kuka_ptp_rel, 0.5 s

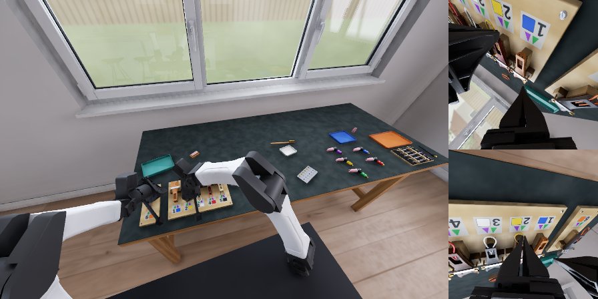R joints 40 36 92 25 90 41, 420 33 42, 36 29 -88, -3 95 30, 2. L joints 14 18 128 -17 75 42, 478 119 74, 67 -43 -60, -8 76 -64, 0. Camera 32 -25 710, 69 -22 -69, -30 -95 0

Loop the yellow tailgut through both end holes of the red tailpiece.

R: PTP_REL {A1 0.96, A2 0.68, A3 -1.66, A4 1.12, A5 1.36, A6 0.63}
R: GRIP(11.4)
L: PTP_REL {A1 -1.51, A2 -0.25, A3 0.31, A4 0.26, A5 -1.26, A6 -1.13}
